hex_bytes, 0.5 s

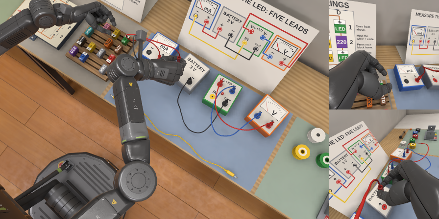R 33 867 405, 30 72 63, 91 -2 -42, 0, tips 15 36 124, 16 57 125, 7 45 62, -10 43 55, -22 42 51. L -200 898 545, 63 71 -32, -45 0 -89, 10, tips 15 -29 124, 15 -64 125, 6 -43 74, -10 -40 66, -21 -39 60. Base. Camera 1873, -1 96 26, 100 1 0

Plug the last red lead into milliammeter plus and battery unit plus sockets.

54A7B8A616BA80A949FEE800800800800800800800800800800800800800800800800800800800800800E63800800800800800800800800800800800800800800800800800800
